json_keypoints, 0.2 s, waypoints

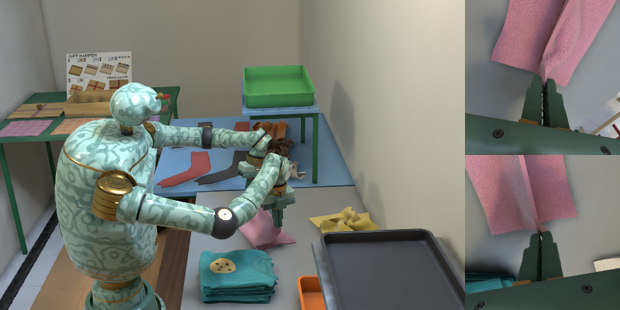R 570 -18 89, 3 2 -100, 95 32 3, 2. L 482 217 84, -21 -5 -98, -85 -48 21, 4. Base. Camera 458 -1596 1027, -2 92 -40, 100 0 -5
{"right": {"points": [566.2, -20.1, 208.5, 559.3, -21.8, 88.2, 580.1, -14.8, 88.9]}, "left": {"points": [506.9, 222.8, 201.4, 472.0, 210.8, 86.5, 492.4, 222.2, 81.6]}, "base": [0.0, 0.0, 0.000]}

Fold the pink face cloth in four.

{"right": {"points": [583.6, -14.0, 190.8, 578.1, -15.6, 70.5, 597.0, -9.1, 71.2]}, "left": {"points": [528.0, 230.3, 183.6, 490.0, 217.8, 70.0, 508.3, 228.1, 64.8]}, "base": [-0.1, -0.1, 0.000]}
